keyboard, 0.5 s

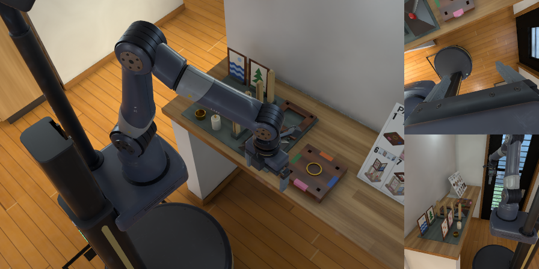R 73 974 629, 0 100 0, 68 0 -74, 110. Base. Camera 1298, -8 78 63, 99 11 0

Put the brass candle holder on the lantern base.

> a24 f23 w56 x44 B 0 1 0.0
